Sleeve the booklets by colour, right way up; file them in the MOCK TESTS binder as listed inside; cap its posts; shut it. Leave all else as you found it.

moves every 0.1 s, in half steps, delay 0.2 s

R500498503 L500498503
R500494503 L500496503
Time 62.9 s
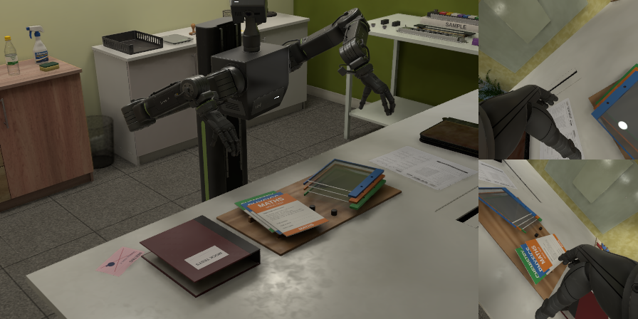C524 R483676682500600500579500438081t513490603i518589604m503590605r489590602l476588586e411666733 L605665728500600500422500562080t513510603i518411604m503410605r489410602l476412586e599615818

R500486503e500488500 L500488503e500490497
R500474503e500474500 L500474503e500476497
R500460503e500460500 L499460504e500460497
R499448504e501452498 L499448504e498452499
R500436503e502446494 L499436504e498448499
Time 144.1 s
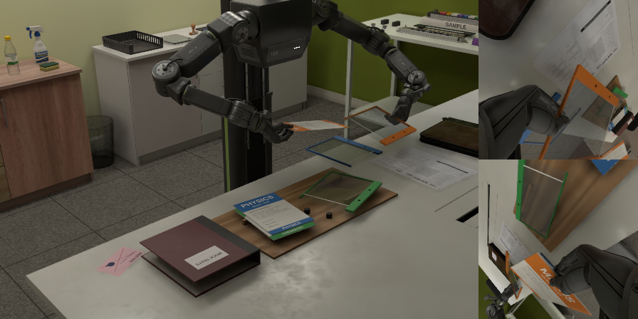C524 R536679726581496559515598487000t513534604i518544604m504544605r490543601l478540591e435639744 L633694787422497438492401514000t519466603i517453606m506457604r491463600l478459591e633646881

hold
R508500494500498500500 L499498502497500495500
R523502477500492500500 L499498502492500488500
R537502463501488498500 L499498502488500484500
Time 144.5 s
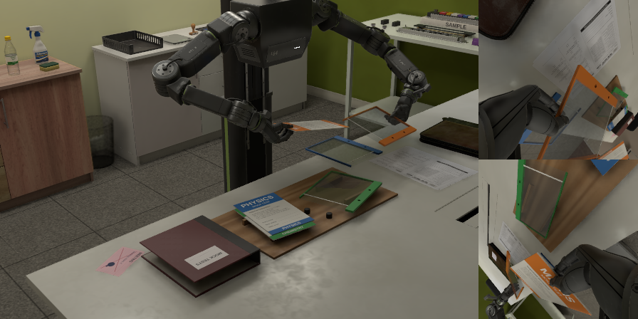C524 R536679726581496559515598487000t513534604i518544604m504544605r490543601l478540591e435639744 L633694787422497438492401514000t518466603i517452606m504457604r491463600l478459591e633646881

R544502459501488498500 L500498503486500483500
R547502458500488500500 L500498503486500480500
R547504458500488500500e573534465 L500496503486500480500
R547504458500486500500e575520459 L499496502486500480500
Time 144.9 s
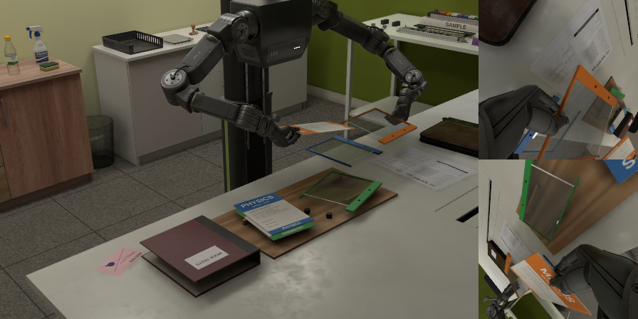C524 R542680720576495564516598488000t513534604i518544604m504544605r490543601l478540591e443646741 L633694786421501438483404521000t518466603i517452606m504457604r491463600l478459591e632645883

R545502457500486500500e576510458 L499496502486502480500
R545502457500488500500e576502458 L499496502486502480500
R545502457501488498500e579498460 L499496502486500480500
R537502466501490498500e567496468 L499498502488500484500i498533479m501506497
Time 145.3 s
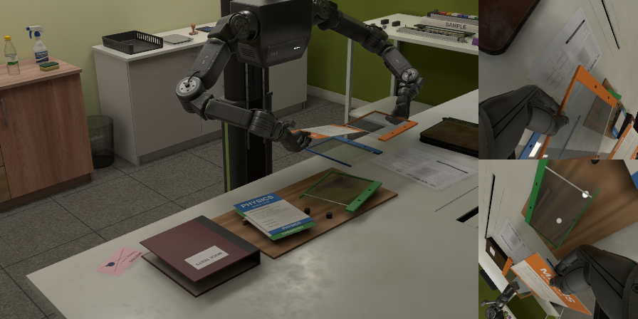C524 R550681712571495571517598490000t513534604i518544604m504544605r490543601l478540591e456650734 L633694786422506438471409529000t518466603i517452606m504457604r491463600l478459591e632644886

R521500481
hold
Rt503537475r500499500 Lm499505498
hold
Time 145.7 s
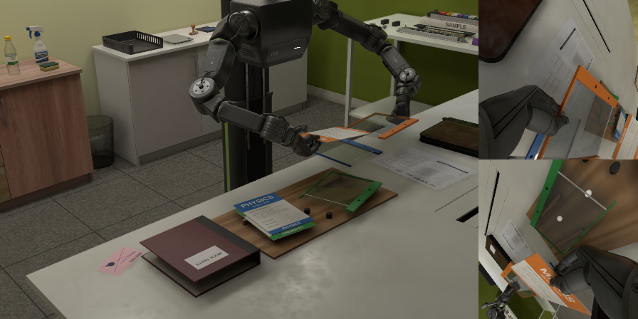C524 R556682707566494575518598492000t513534604i518544604m504544605r490543601l478540591e467650728 L633694786422509438463414535000t518466603i517452606m505457604r491463600l478459591e631644888

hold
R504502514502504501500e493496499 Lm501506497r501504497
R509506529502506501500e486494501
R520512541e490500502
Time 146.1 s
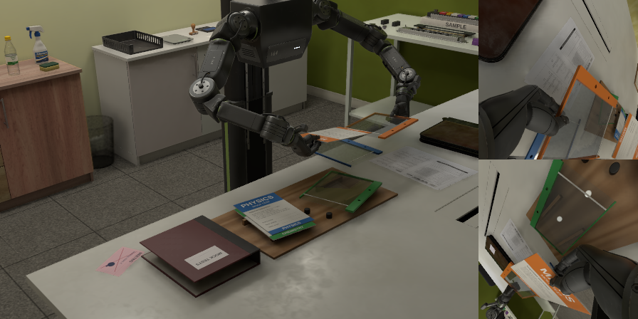C524 R556682707567494574518598491000t513534604i518544604m504544605r490543602l478540591e467650728 L633694787422509438463414535000t518466603i517452606m503457604r491463600l478459591e631644888

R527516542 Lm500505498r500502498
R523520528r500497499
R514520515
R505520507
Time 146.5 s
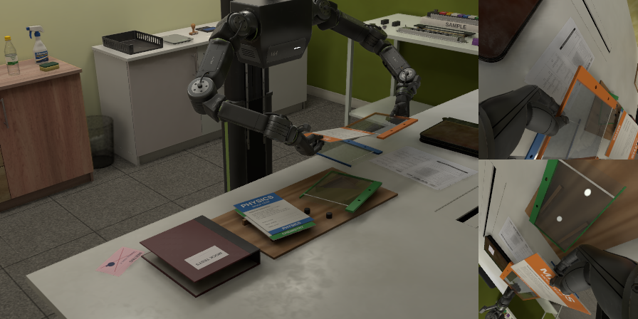C524 R560684713569495573517598491000t513534604i518544604m504544605r490543602l478540591e466650729 L633694787422509438463414535000t518466603i517452606m504457605r491462599l478459591e631644888

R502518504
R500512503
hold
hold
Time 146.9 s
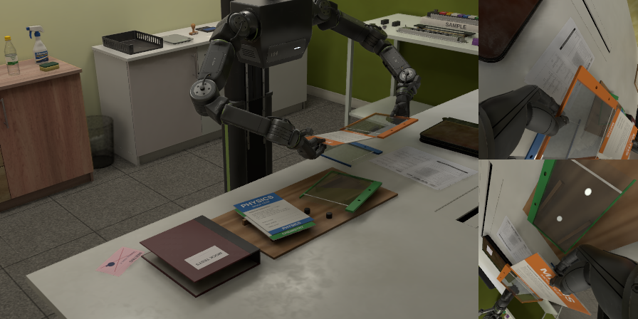C524 R561688714569495573517598491000t513534604i518544604m504544605r489543602l478540591e467651729 L633694786422509438463414535000t518466603i517452606m504457605r491462599l478459591e631644888

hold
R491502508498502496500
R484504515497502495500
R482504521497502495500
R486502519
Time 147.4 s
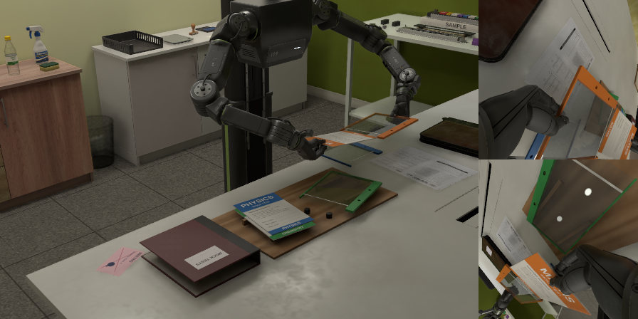C524 R561689715569494572518598491000t513534604i518544604m504544605r489543602l478540591e466652730 L633694786422509438463414535000t518466603i517452606m504457605r491462599l478459591e631644888

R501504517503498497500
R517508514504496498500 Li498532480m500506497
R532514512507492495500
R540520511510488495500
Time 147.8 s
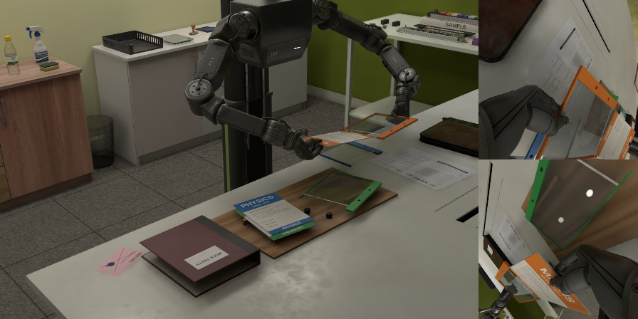C524 R559690717569494572519598490000t513534604i518544604m504544605r489543602l478540591e463652731 L633694787422509438463414535000t518466603i517452606m504457605r491462599l478459591e631644888

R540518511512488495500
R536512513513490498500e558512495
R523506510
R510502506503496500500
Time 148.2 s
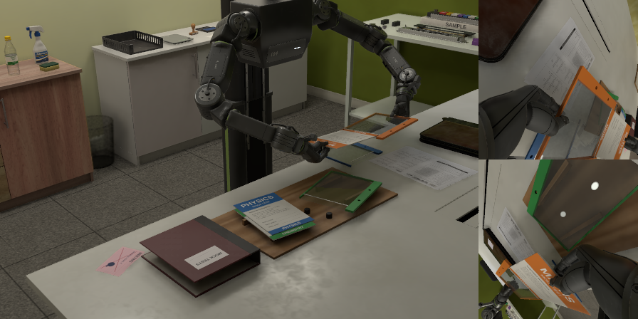C524 R566693719564487576522597498000t513534604i518544604m504544605r489543602l478540591e474657731 L633694786422509438463414535000t518466603i517452606m504457605r491462599l478459591e631644888

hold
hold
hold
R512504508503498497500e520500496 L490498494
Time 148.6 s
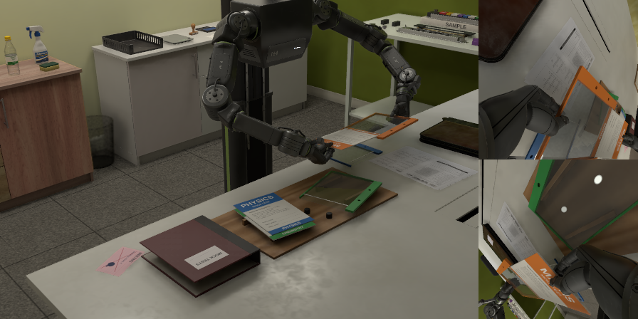C524 R569694720562486577522597500000t513534604i518544604m504544605r489543602l478540591e477657731 L633694787422509438463414535000t518466603i517452606m504457605r491462599l478459591e631644888

R527510515505494494500e536500495 L482498487
R538510520507492492500 L473498476
R541510525505492494500 L470500471
R540504530 L465500467
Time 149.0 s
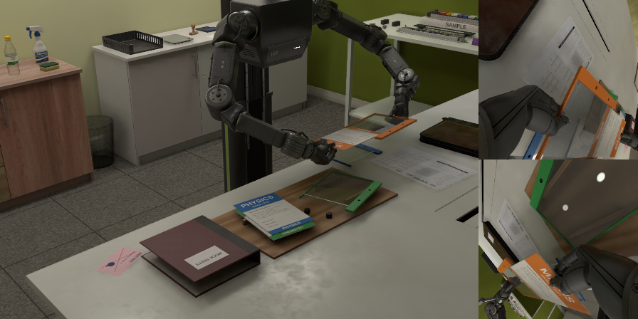C524 R571695722560483578524597502000t513534604i518544604m504544605r489543602l478540591e479656730 L631694785422509438463414535000t518466603i517452606m504457605r491462599l478459591e631644887

R538502536 L462500467
R535498536 L462498467
R532496536 L464498469
R528496529 L468498472
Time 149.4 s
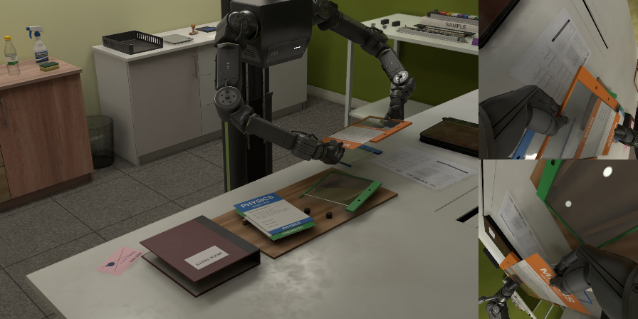C524 R579696727557481580526596505000t513534604i518544604m504544605r489543602l478540591e486658731 L626694779422509438463414535000t518466603i517452606m504457605r491462599l478459591e631646884

R522498524t502530483i498479487m500496498l499500500 L476500479
R511498515t500511496i499492497m500499500r500499500l499500500 L485500487495500503500
R503498508t500499500i500501500m500501500r500501500l500501500 L492498493492500506500
Rt500499500i500502500r500502500l501502500 L496498499
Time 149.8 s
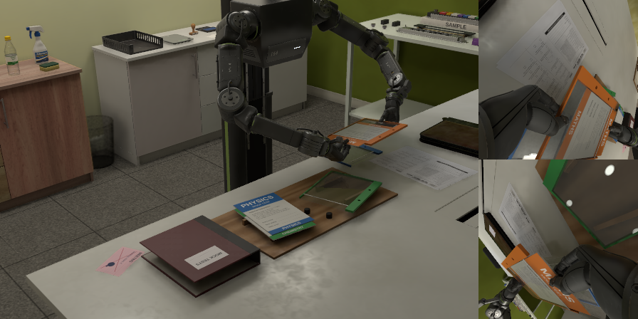C524 R584696732557481580526596505000t513534604i518544604m504544605r489543602l478540591e488659732 L621694774422508438463414535000t518466603i517452606m504457605r491462599l478459591e631648881

Rt500500499i500503500m500503500r500503500l500502500
Rt500499499i500503500m500504501r500503500l500503500
Rt499495499i500506500m500508501r500507500l498507500
Rt499489500i500514501m500514502r500509500l499512501
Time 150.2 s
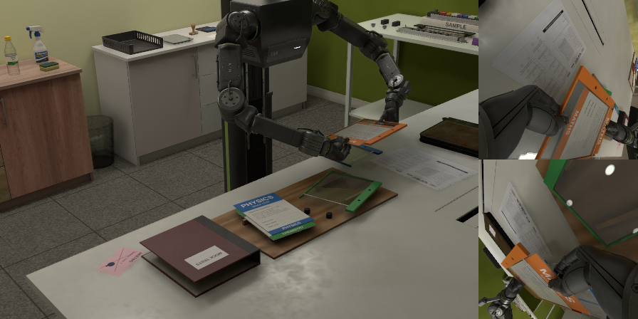C524 R584696732557481580526596505001t514531604i518546604m504544604r489545602l478542591e488660732 L620694774422505438465414537000t518466603i517452606m504457604r491462599l478459591e630650881

Rt499491501i500515501m500516502r500510500l499511501
Ri500508501m499515502l499509501
R497498500t500499500i500499500m499512502l500506500 Lm500506497r500501499
R474502475m499509502
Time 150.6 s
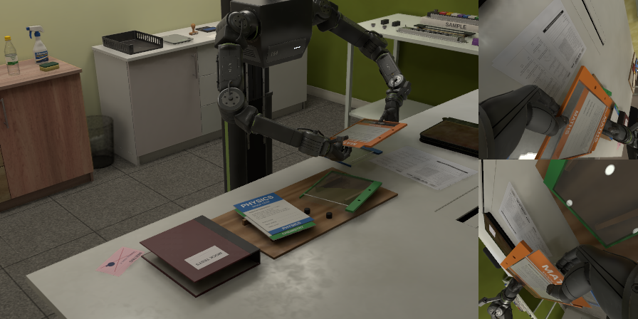C524 R584696732557481580526596505023t512522604i518560605m504555603r489555602l477554592e488660732 L621694774422505438465414537000t518466603i517452606m504457604r491462599l478459591e630650881

R445506444m499504502l501502500
R419504419i500498500m500495500e480472477
R415494415i500499500m500493500e478458468 L499498502497500503500
R438490438e487464473 L497494500492502512500
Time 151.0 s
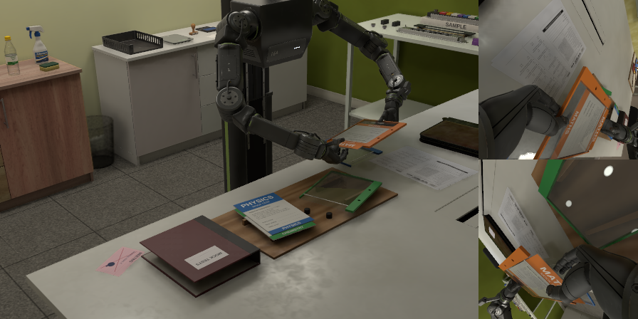C524 R578697726557481580526596505027t513522604i518558605m503564606r489557602l477559592e487659731 L620694774422504438465414537000t518466603i517453606m504457604r491462599l478459591e630650881

R467492468e496480483 L497488500483502525500t495461473i498531481m500508496r500501500
L499484502477502533500
R497498500 L500482503474500536500
L499482502473498535500
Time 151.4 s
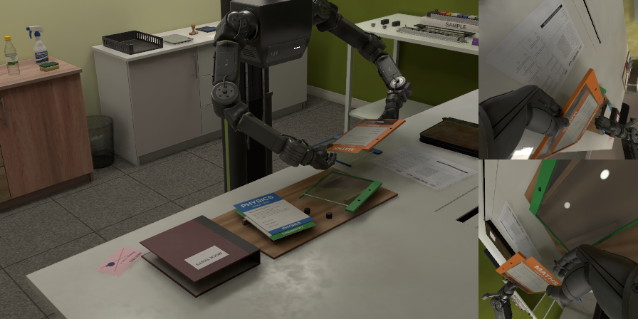C524 R569696716558480579526596505023t513522604i518557605m503558606r489557602l477559592e484653727 L620693774421494439473413542000t517468604i517453606m503456604r491461599l478459591e629652881

L497482503472494532500
L499482504472488529500
L500482506473484525500
L500482506474478520500
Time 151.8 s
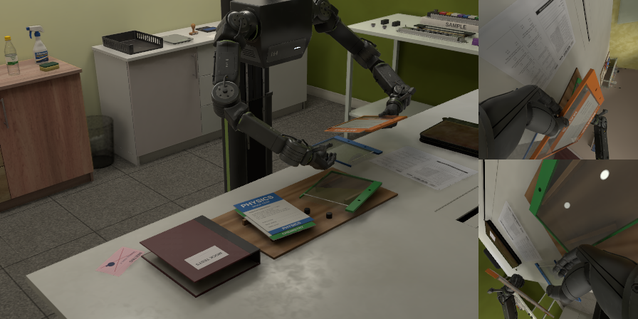C524 R569696716557480579526596505023t513522604i518557605m503558605r489557602l477559592e484653727 L620689774426469440489417555000t516468604i517453606m503456604r491461599l478459591e624659880

L502482507477472517500
L502482510477466514500
L502482510477464514500
L502482510475462513500
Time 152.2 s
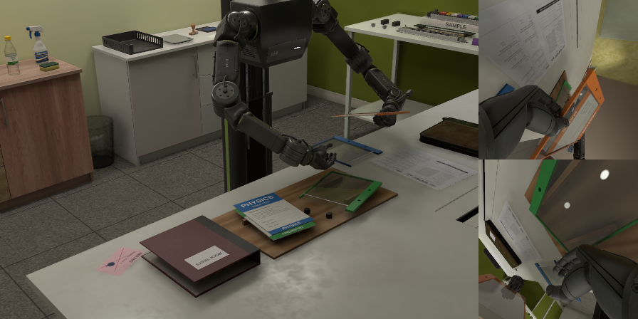C524 R569696716557480580526596505023t513522604i518557605m503558605r489557602l477559592e484653727 L621686774439453436490425565000t516468604i517453606m503456604r490461599l478459591e617665883

L502482510478464513500
L502488507485474508500
L500494506492484506500
L501502514502484504500
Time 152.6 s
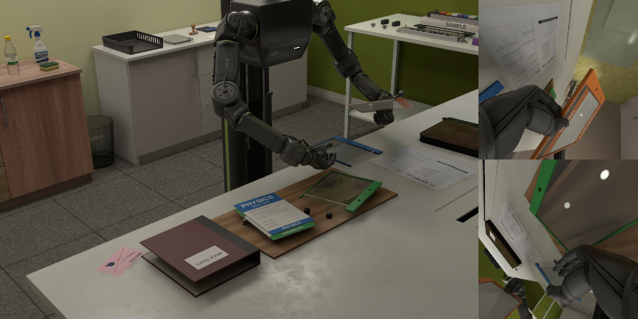C524 R569696716557480580526596505023t513522604i518557605m503558605r489557602l477559592e484653727 L623682776458440432480433571000t516468604i517454606m503456604r490461599l478459591e605671887

L502510528510476504500
L501514538517468504500
L501516541519464506500
L500516540519464506500
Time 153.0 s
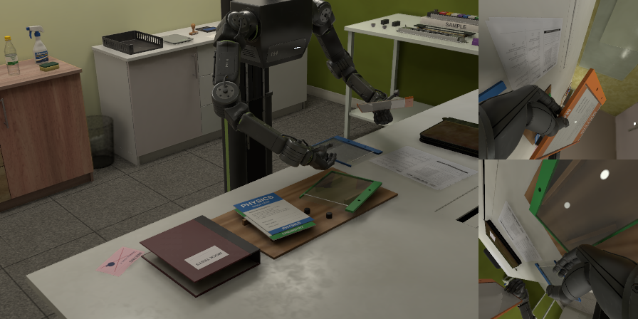C524 R569696716557480580526596505023t513522604i518557605m503558605r489557602l477559592e484653727 L624684779468441425473430566000t516468604i517454606m503456604r490461599l478459591e599672890

L501516538517464504500
L501516538517464504500
L501516538518464507500
L500516540518464507500
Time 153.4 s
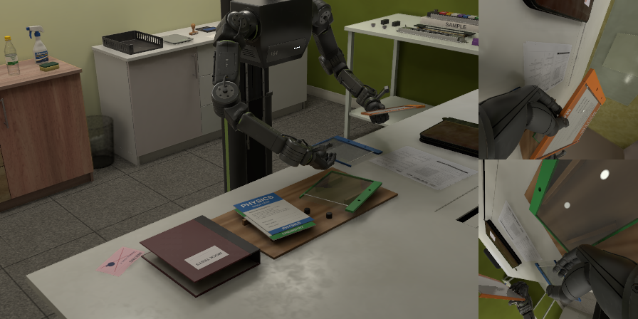C524 R569696716557480580526596505023t513522604i518557605m503558605r489557602l477559592e484653727 L625688786490452413461421548000t516468604i517454606m503456604r490461599l478459591e590670901

L500516540519464506500
L501516538517464504500
L501516538517464504500
L501516538517464504500e445506505
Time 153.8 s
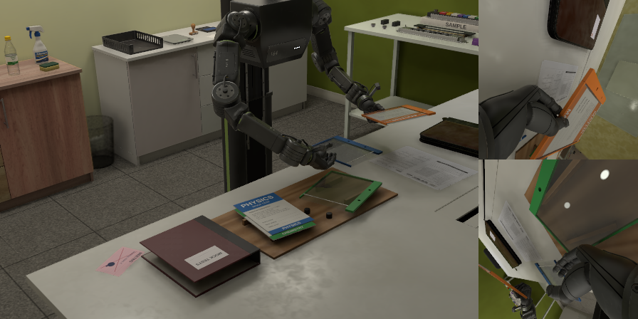C524 R569696716557480580526596505023t513522604i518557605m503558605r489557602l477559592e484653727 L626691792509462408456415531000t516468604i517454606m502456604r490461599l478459591e585669905

L500516537519464506500e451506502
L501516535519464506500e457506500
L501516535519462506500e461506496
L504514535517462504500e457510489
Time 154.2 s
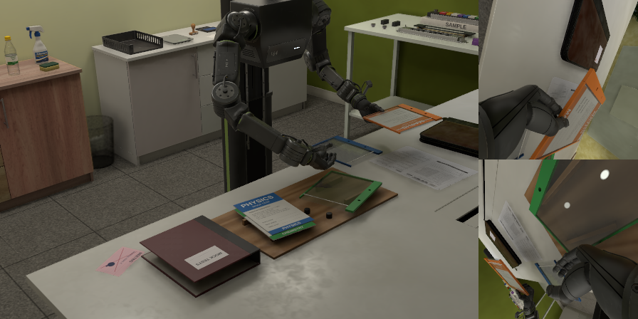C524 R569696716557480579526596505023t513522604i518557605m503558605r489557602l477559592e484653727 L627694798531474409455411510000t516468604i517454606m502456604r490461599l478459591e576669907

L502514534517464504500e455512485
L500510524513476503500e465510485
Le479506490
hold
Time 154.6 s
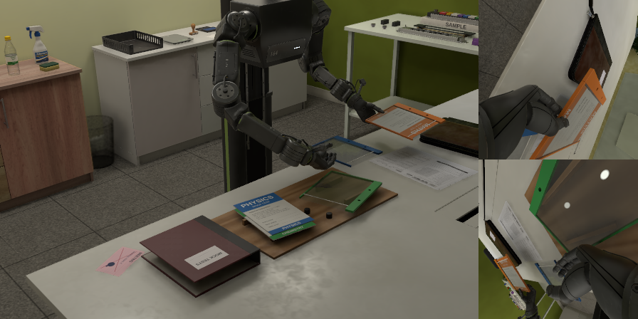C524 R569696716557480580526596505023t513522604i518557605m503558605r489557602l477559592e484653727 L628698805552487416458410488000t516468604i517454606m502456604r490461599l478459591e568671906

L500498503498498499500
hold
L499498502
hold
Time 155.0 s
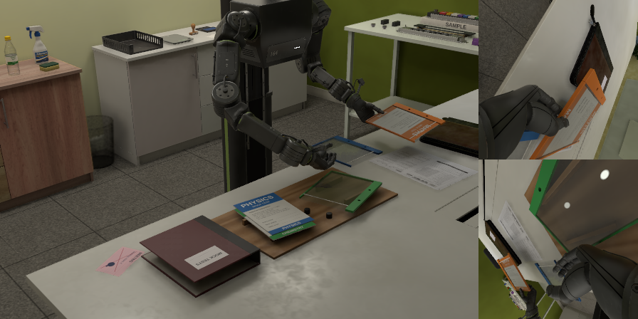C524 R569696716557480579526596505023t513522604i518557605m503558605r489557602l477559592e484653727 L628698806554488417458410486000t516468604i517454606m502456604r490461599l478459591e567671905

hold
hold
hold
L502498501
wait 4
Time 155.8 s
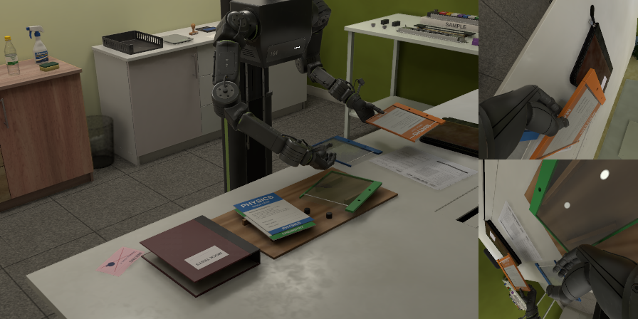C524 R569696716557480579526596505023t513522604i518557605m503558605r489557602l477559592e484653727 L628698806554487417458410487000t516468604i517454606m502456604r490461599l478459591e566671905

L499498502500500497500 B499496500
B496488500
B493479500
B491471500
L493494496498500499500 B488463500
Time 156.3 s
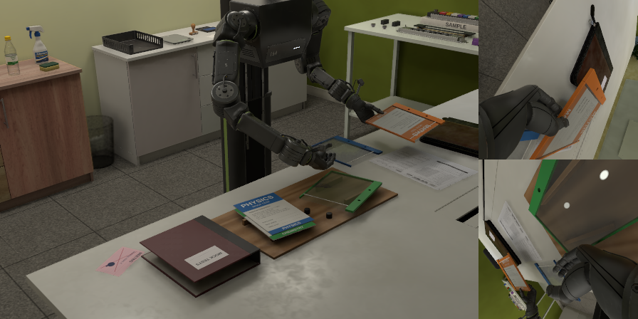C524 R566696715557481580526597505023t513522604i518557605m503558605r489557602l477559592e479653725 L626699805554487417458410486000t516468604i517454606m502456604r490461599l478459591e561671903

B486456499
L497498500 B484450499
B482444500
B480440500
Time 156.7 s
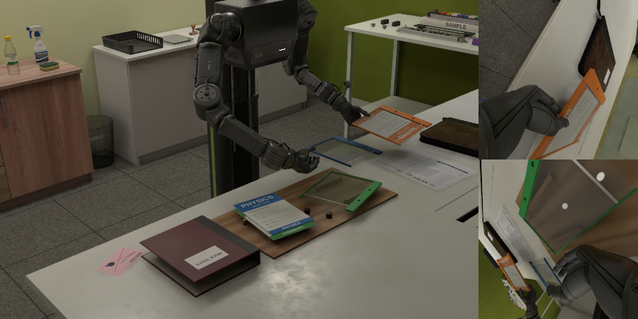C524 R549696707558481579526596505023t513522604i518557605m503558605r489557602l477559592e461653717 L609698797554487417458410487000t516468604i517454606m502456604r490461599l478459591e544671895

B480438499
B479436499
B479435500
B480436500
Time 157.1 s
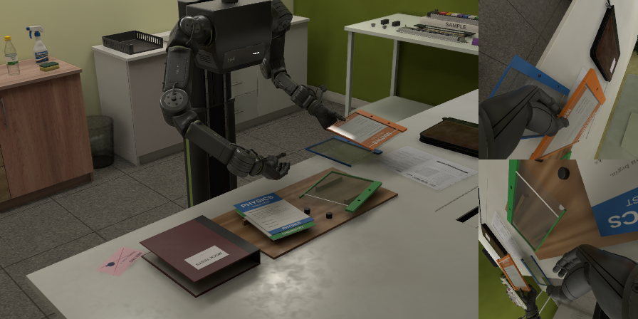C524 R526696698558480579526596505023t513522604i518557605m503558605r489557602l477559592e441653709 L586698787554487417458410487000t516468604i517454606m502456604r490461599l478459591e524671887

B480438499
B481441499
B483446500
B484451500
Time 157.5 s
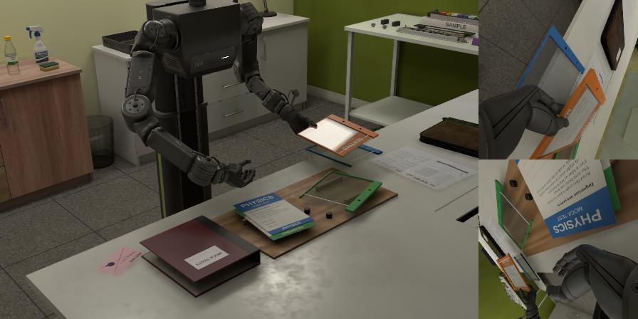C524 R498696686558480579526596505023t513522604i518557605m503558605r489557602l477559592e414653697 L558698775554487417458410487000t516468604i517454606m502456604r490461599l478459591e497671875

B486458500
B489465500
B492473499
B494481499
